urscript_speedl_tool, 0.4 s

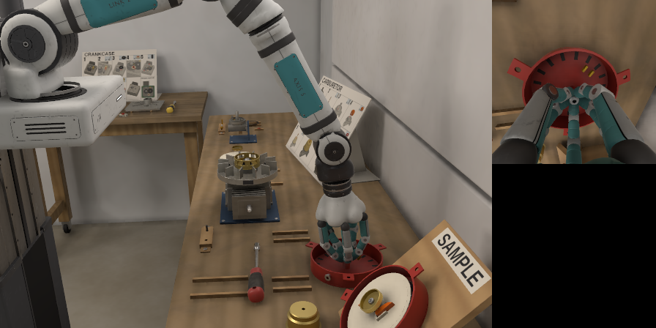R 197 569 982, 14 99 -1, 58 -9 -81, 9, tips 0 -13 146, 12 -4 146, 7 10 146, -8 10 146, -13 -3 146. Base. Camera 1446, -1 34 94, 100 4 0

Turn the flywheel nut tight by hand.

speedl(in_tool([0.017, 0.057, 0.007, 0.02, 0.00, -0.16]), a=5)
rq_move(255)
set_thumb([0.000, 0.000, 0.000])
set_index([0.000, 0.000, 0.000])
set_middle([0.000, 0.000, 0.000])
set_ring([0.000, 0.000, 0.000])
set_little([0.000, 0.000, 0.000])
set_base([0.000, 0.000, 0.000])
